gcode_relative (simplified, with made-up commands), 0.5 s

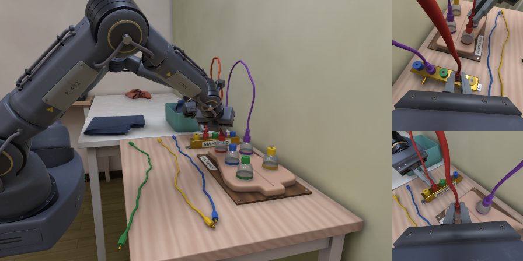R 621 29 118, 46 63 -63, 81 -59 1, 12. L 618 200 74, 17 -69 -70, -97 -22 -2, 12. Base. Camera 291 -810 363, 27 93 -27, 96 -27 1

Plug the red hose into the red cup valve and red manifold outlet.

T1 G91 G1 X2.5 Y0.2 Z16.4 A0.8 B-0.6 C0.1 S0.0
T2 G91 G1 X2.5 Y0.7 Z16.0 A-1.5 B-0.3 C0.2 S0.0
